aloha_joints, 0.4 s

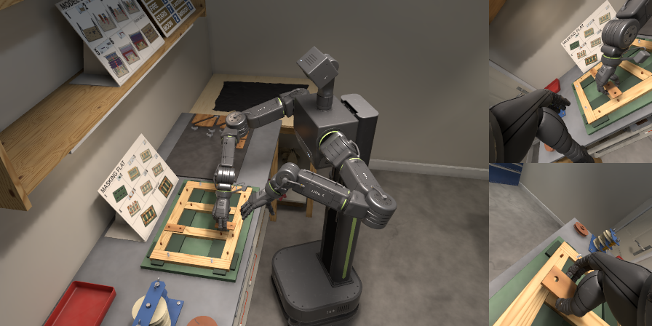R joints 80 1 -98 72 74 -43 14, 517 172 94, -1 -1 -100, 45 89 -1, 33, tips 13 15 104, 20 61 105, 5 61 105, -9 36 47, -18 35 43. L joints 136 93 -120 129 84 -70 24, 421 333 284, 0 0 -100, -97 26 0, 81, tips 13 10 103, 18 -89 104, 3 -90 105, -11 -90 102, -24 -88 86. Torso joints 781. Base. Camera 677 1287 1243, -18 -78 -60, -97 24 -3
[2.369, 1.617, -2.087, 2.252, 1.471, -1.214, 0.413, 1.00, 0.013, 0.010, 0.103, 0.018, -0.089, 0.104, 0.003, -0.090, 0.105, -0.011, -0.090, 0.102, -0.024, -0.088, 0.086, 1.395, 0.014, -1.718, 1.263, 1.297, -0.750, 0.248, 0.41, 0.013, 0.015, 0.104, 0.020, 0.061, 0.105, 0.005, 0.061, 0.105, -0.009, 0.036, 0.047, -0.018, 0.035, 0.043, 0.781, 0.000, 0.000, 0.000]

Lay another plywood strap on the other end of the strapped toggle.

[2.368, 1.618, -2.088, 2.253, 1.469, -1.211, 0.413, 1.00, 0.013, 0.010, 0.103, 0.018, -0.089, 0.104, 0.003, -0.090, 0.105, -0.011, -0.090, 0.102, -0.024, -0.088, 0.086, 1.336, -0.026, -1.712, 1.185, 1.284, -0.718, 0.179, 0.23, 0.014, 0.032, 0.101, 0.019, 0.052, 0.103, 0.005, 0.052, 0.103, -0.009, 0.035, 0.048, -0.018, 0.035, 0.043, 0.782, 0.000, 0.000, 0.000]
